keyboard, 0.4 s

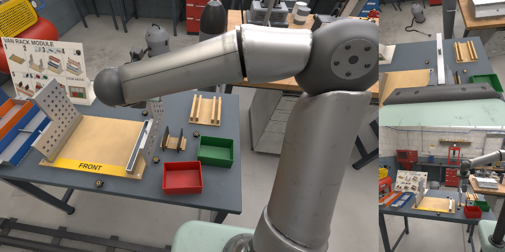R -123 391 448, 11 69 72, 99 0 -15, 12. Base. Camera 682, 0 78 63, 100 0 0

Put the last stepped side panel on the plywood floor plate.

> a28 f5 w4 x12
